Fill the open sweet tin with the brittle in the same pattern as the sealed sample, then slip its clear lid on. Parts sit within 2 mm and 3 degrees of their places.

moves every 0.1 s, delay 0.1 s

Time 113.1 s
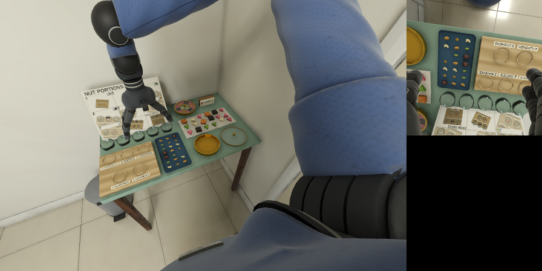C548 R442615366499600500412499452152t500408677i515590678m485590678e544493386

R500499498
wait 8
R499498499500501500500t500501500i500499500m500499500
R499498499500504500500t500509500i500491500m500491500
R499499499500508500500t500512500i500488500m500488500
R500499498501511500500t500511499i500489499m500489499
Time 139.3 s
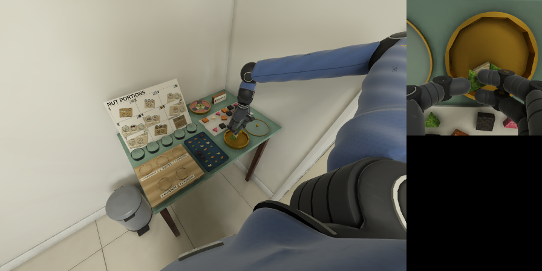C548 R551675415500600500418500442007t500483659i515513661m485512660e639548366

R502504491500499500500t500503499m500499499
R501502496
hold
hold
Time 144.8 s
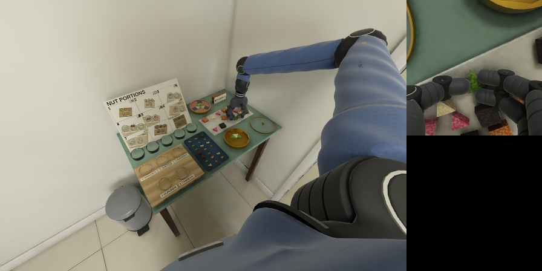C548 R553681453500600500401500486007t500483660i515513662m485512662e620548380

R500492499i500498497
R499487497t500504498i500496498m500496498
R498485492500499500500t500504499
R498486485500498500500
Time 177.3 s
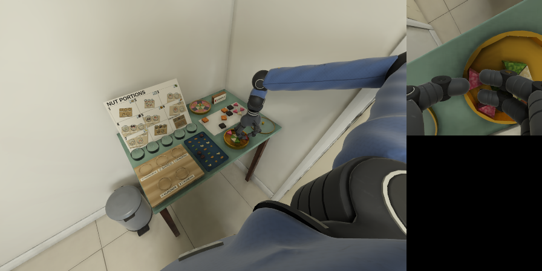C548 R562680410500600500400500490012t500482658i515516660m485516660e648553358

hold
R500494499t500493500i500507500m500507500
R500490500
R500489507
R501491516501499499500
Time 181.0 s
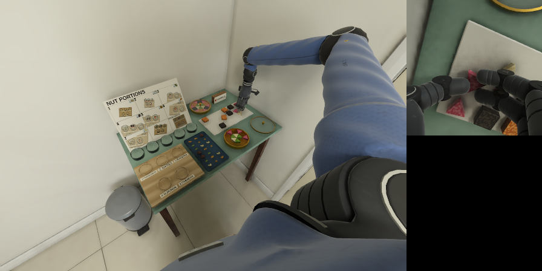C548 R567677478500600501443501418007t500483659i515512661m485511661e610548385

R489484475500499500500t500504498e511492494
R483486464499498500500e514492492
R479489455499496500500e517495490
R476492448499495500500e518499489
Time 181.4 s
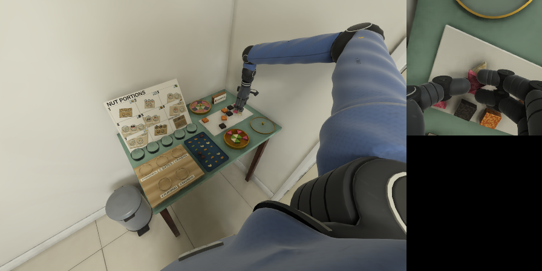C548 R562672467500600501445501417007t500483659i515513661m485512661e616545381

R474493446499495500500e518500489
R474495445499495500500e514501491
R474498445499495500500e512500492
R474499445499494501500
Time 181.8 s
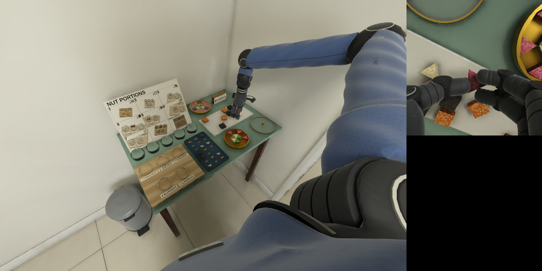C548 R551670444501600501451502413007t500483659i515513661m485512661e625544376

R474500446499495501500
R474502446498495500500
R476504450498496500500e499502501
R478505454499497500500e498502502
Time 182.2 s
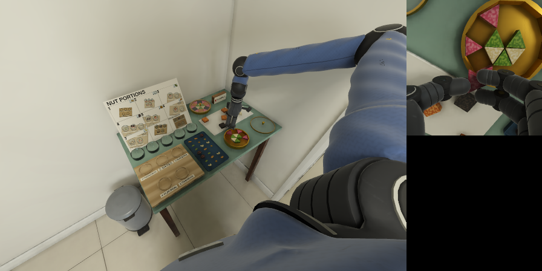C548 R541671422501600501458501409007t500483659i515513661m485512661e629544374

R482507462e498505502
R486508472e497504503
R492509482
R495505490
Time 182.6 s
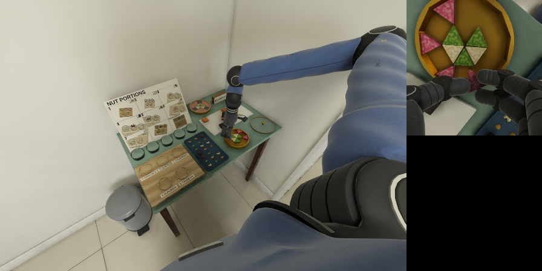C548 R534675408501600501460501409007t500483659i515513661m485512661e628546375

R498503495
R499500498
hold
hold
R499500500
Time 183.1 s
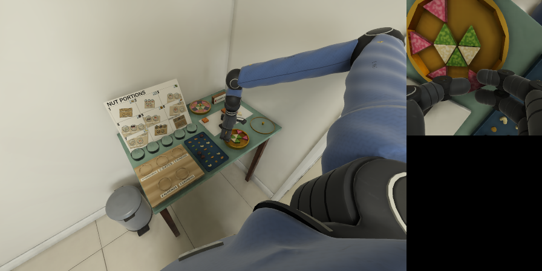C548 R534677407501600500460500409007t500483659i515513661m485512661e627546375

R499501500t500503498
R499504500t500503499
R499506499t500502499i500498499
R499506499
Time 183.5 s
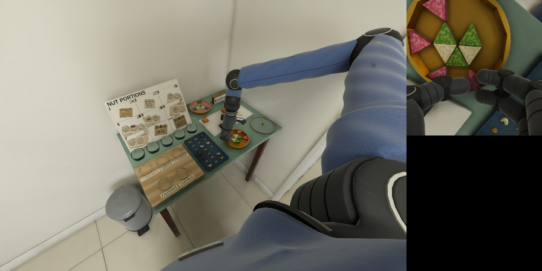C548 R534678407501600500460500409007t500483659i515513661m485512661e626547376

R500503499500500501500m500499499
R500501498
R500499498
hold
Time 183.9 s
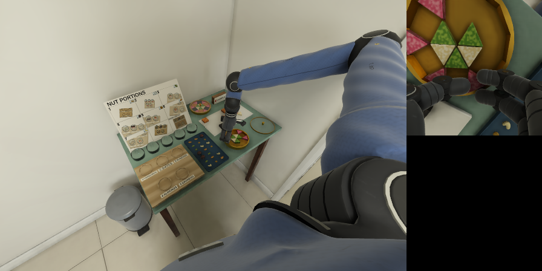C548 R533681407500600500459500409007t500483659i515513661m485512660e626548376

hold
Rt500501499
Rt500501500i500499500m500499500
Rt500499500i500501500m500501500
Rt500498500i500503500m500503500
Rt500496500i500504500m500504500
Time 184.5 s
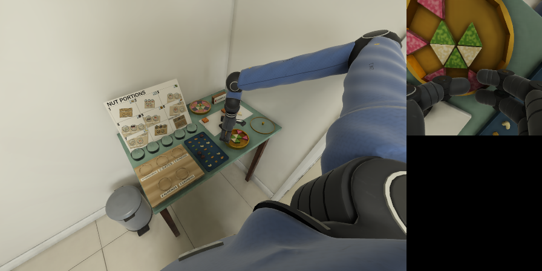C548 R533680407500600500459500409007t500483659i515513661m485512660e626548376

Rt500499500i500504500m500504500
hold
Ri500501499
Rt500501499
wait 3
R500494499t500494500i500507500m500507499
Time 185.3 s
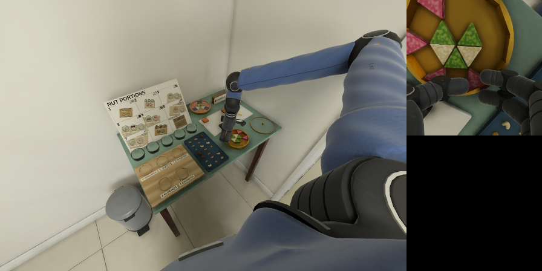C548 R533680407500600500459500409013t500481658i515517660m485516660e626548376

R500490500
R502489507m500506500
R505491517500498499500
R509493531500493499500t500499500
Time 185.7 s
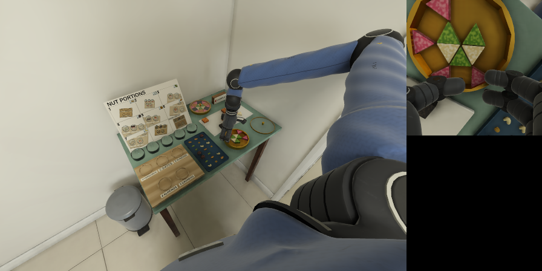C548 R534677410500600500460500408025t500476658i515523660m485523660e627547375

R512495542500488500500e493496504
R515495551500481500500e490494506
R517495556500474500500e487493508
R518496560501470500500
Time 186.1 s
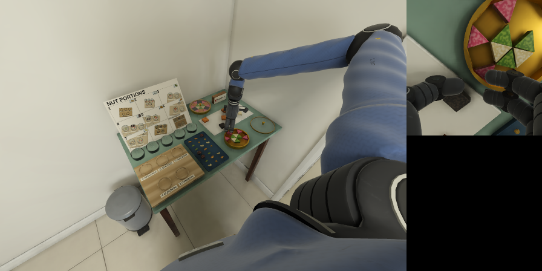C548 R541675432500600499486499401026t500475658i515524660m485523660e623543377

R518497560501468500500
R518498560501466500500
R518498561502466500500
R518499560502469500500e469507517
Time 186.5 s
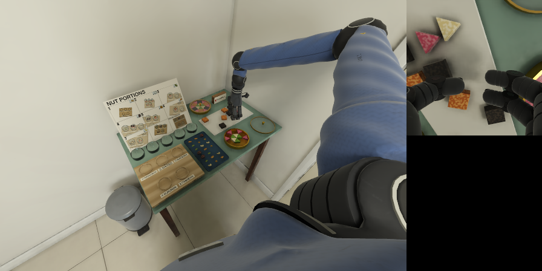C548 R548675458500600499534499406026t500475658i515524660m485523660e613542383

R518499559502471499500e466515518
R517501555502476499500e466519517
R515502550502482500500
R512503540501491500500
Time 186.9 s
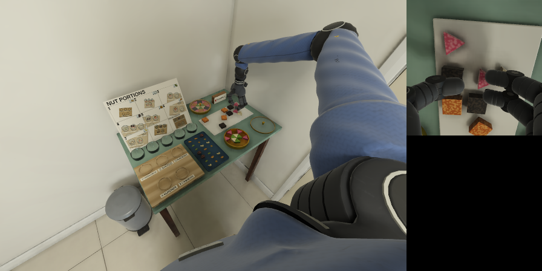C548 R555675479500600499563499422026t500475658i515524660m485523660e603545388

R508501532
R505503520502499499500
R503503511502500499500
R502501503
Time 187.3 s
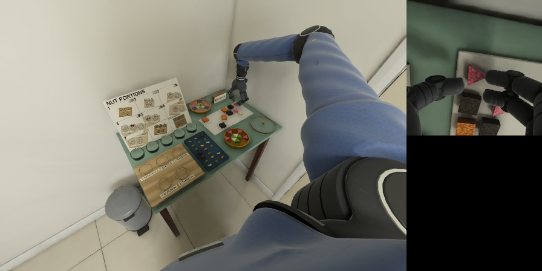C548 R559677492500600499567500426026t500475658i515524660m485523660e590550393

hold
hold
hold
R500505498t500505500i500496500m500496500
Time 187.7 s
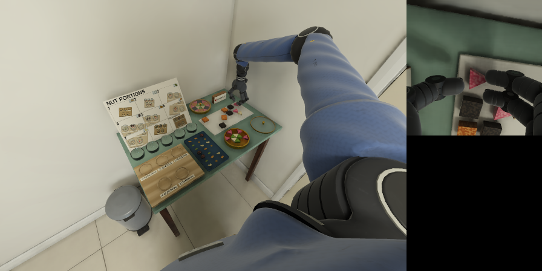C548 R559677492500600500567500426026t500475658i515524660m485523660e589550393

R500511497500499500500i500495500m500495500
R499509497t500505500i500495500m500495500
Rt500503500i500495500m500495500
R499497498t500503500i500495500m500495500
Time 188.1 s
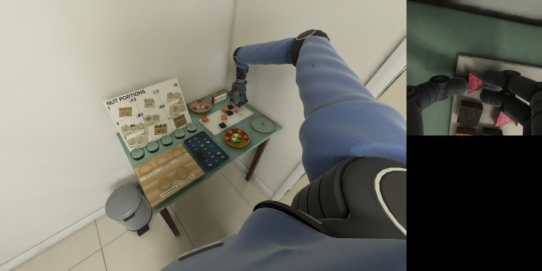C548 R559681492500600500567500426016t500480658i515519660m485519660e589552393

Rt500503500i500495500m500495500
Rt500503500i500495500m500495500
Rt500504500i500495500m500495500
R500497499t500504500i500495500m500495500
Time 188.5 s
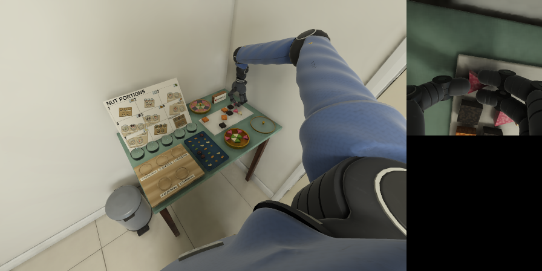C548 R559681492500600500567500426008t500483659i515513660m485513660e589552393

R500495499t500499500i500500499m500494500
R500491498t500501499i500498499m500498499
R499487497t500503497i500497498m500498497
R498485490t500505497
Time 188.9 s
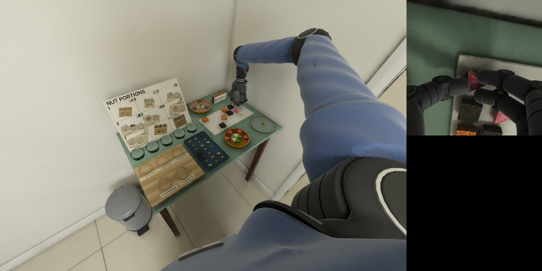C548 R559679492500600500567500426007t500483659i515513660m485511661e589551393

R497487480m500498498
R496490468500501500500i500496498
R493491457
R491493447499502500500
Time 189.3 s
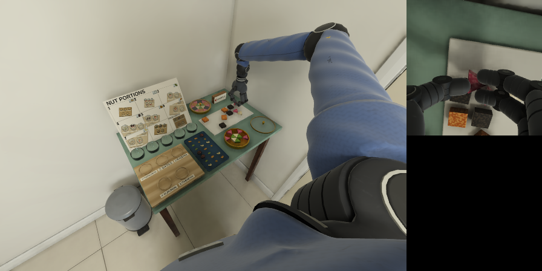C548 R557675483500600501567500426007t500483659i515513661m485512660e598547390

R489494441499502500500e535495483
R489496438499502500500
R489496437499502500500
R489498436499503500500
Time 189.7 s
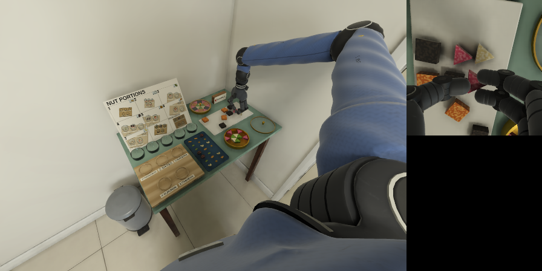C548 R553673459501600501565500424007t500483659i515513661m485512660e616544382

R489498438499503501500
R489499438498502501500e523504485
R489499438498502500500e519502487
R488500437498502500500e517501488
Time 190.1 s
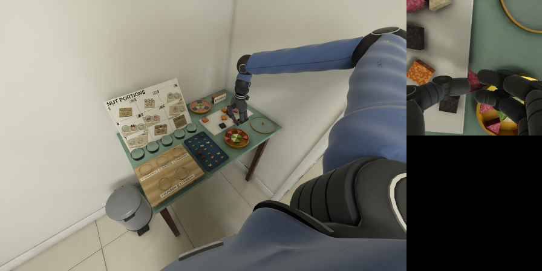C548 R548673433500600501562501422007t500483659i515513661m485512660e629546374

R489502438499502500500
R490502442499502500500
R491503447
R492503457
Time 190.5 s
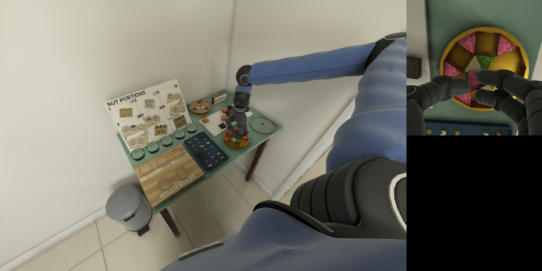C548 R544675406501600501560501420007t500483659i515513661m485512660e636548368

R494503466
R496504476
R498503486
R499501494
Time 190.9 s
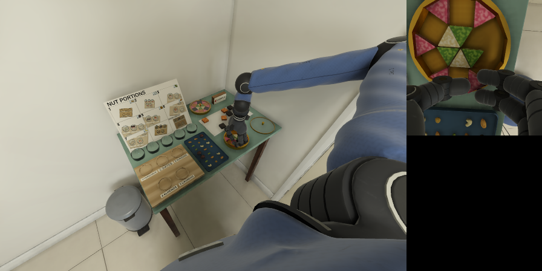C548 R542676396501600501560500420007t500483659i515513661m485512660e637549367

hold
hold
hold
R499500498500501500500t500504498m500498499
R498502498500502500500
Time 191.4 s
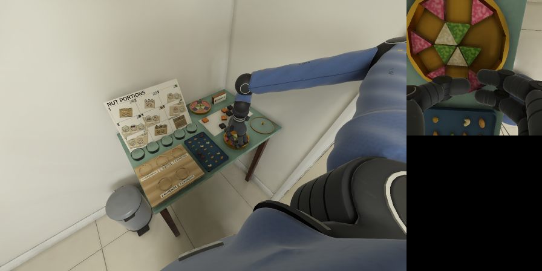C548 R542677395500600500559500420007t500483659i515513661m485512660e637550367

R498504498t500503499m500499500
R499505499i500497499e499499501
R500505499
R500504499
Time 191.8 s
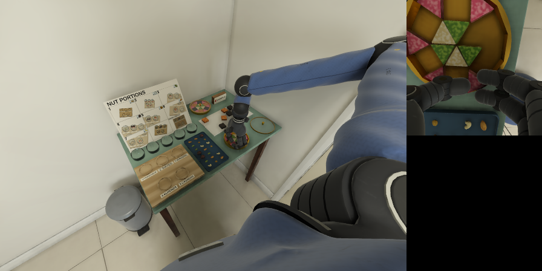C548 R542679395500600500558500419007t500483659i515513661m485512661e636549368

Ri500497498
hold
hold
Rt500501499i500498499m500499500
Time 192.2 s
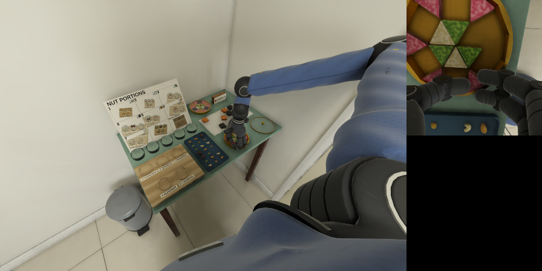C548 R542680395500600500558500419007t500483659i515513661m485512661e636549368

Rt500501500i500500501m500500501
Rt500498500i500502500m500502500
Rt500497500i500503500m500503500
Rt500496500i500504500m500504500
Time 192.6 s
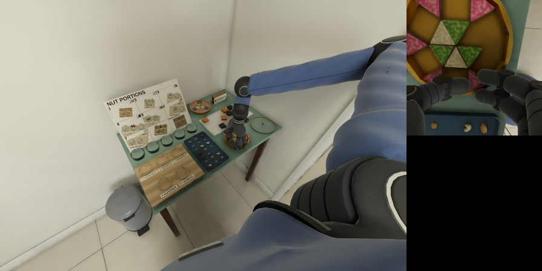C548 R542680395500600500558500419008t500483659i515514661m485513661e636549368

Rt500499500i500503500m500504500
Ri500502499m500502499
Rt500501499m500501499
Rt500501499i500500499
hold
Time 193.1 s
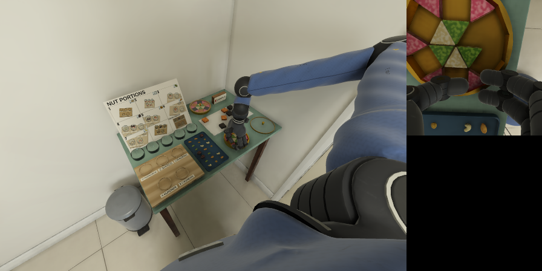C548 R542680395500600500558500419013t500481658i515517660m485517660e636549368

hold
R500494499t500492500i500508500m500509500
R499490500t500488500i500512500m500513500
R497488506i500511500
R495490514t500494501
R491492526500501500500t500498500
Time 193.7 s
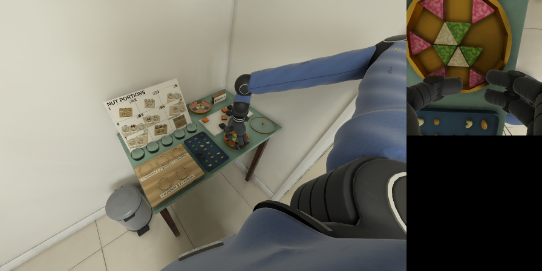C548 R541677396500600500558500419033t500471659i515527660m485527660e636549368

R488494535500502500500
R485496544500504500500e476496518
R484498549500504500500e472493520
R484499549501504500500
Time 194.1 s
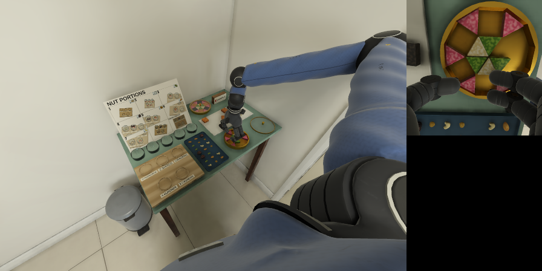C548 R537676411500600499556499417038t500469658i515529660m485530660e629547374

R487500544501503500500
R489502536501502500500
R491503527
R495504516
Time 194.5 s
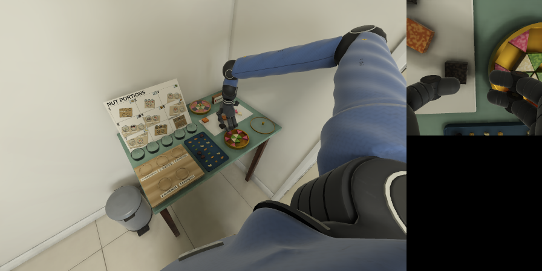C548 R531677430500600499552499415038t500469658i515529660m485530660e617546381

R497504508
R499502502
hold
hold
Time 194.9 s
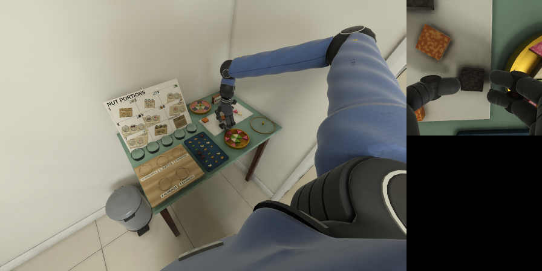C548 R530679435500600499552499414038t500469658i515529660m485530660e614547383

R498504499501501500500
R497510500
R498508499
hold
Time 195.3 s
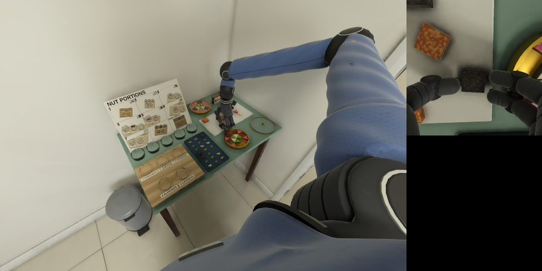C548 R529682435500600500551500414038t500469658i515529660m485530660e613549384

hold
hold
hold
Rt500506500i500496500m500495500
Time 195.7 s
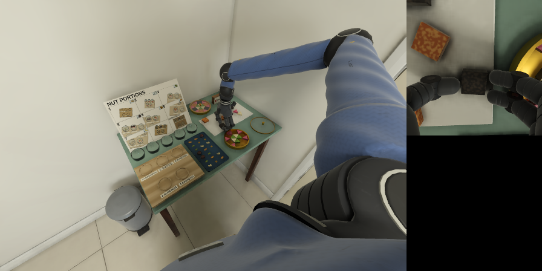C548 R529682435500600500551500414038t500469658i515529660m485530660e613549384

Rt500507500i500495500
Ri500495500m500495500
Ri500495500m500495500
Rt500499499i500499499m500498499
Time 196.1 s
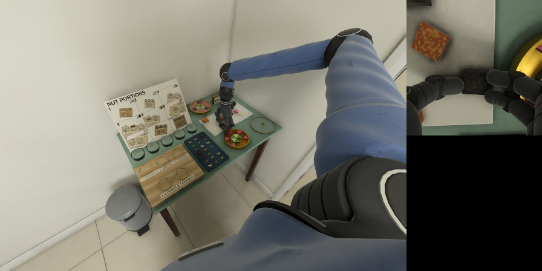C548 R529682435500600500551500414029t500474659i515525660m485525661e613549384

Rt500500498i500498499m500498498
Rt500503498i500498499m500497499
Rm500498500
hold
Ri500498500
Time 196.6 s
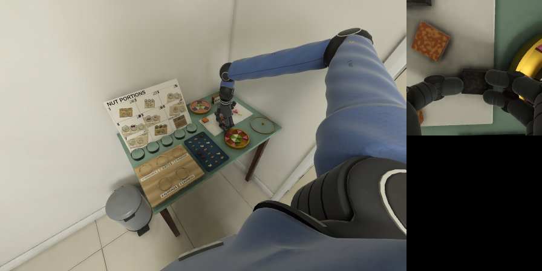C548 R529682435500600500551500414027t500474658i515524660m485524660e613549384

Rt500504498i500497499m500497499
R500498499t500505498m500496499
R499496499
R499491499t500506498i500496499m500495499e500495500
R500487498
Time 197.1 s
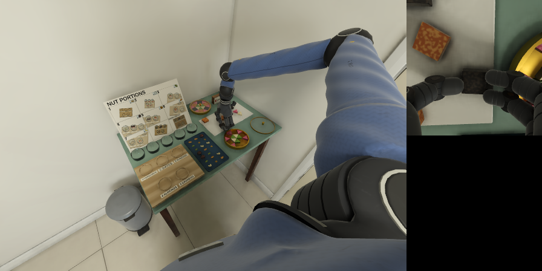C548 R529680435500600500551500414027t500474658i515524660m485524660e613548383

R503484496500502500500t500507497i500494498m500494498
R507485493500505500500
R515487486500511500500t500508496i500493497m500493497
R522489480500517500500
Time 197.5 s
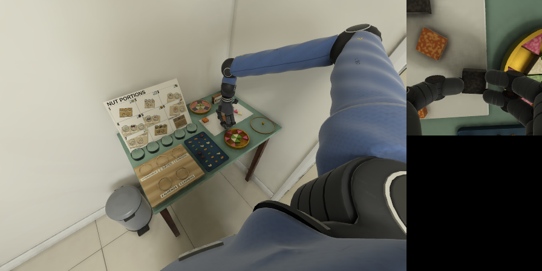C548 R531676433500600500547500412027t500474659i515524660m485524661e616546382

R527493476500522500500
R527498475499523500500t500510495i500492497m500492496
R523502479499518500500
R517505484500511500500e516502488
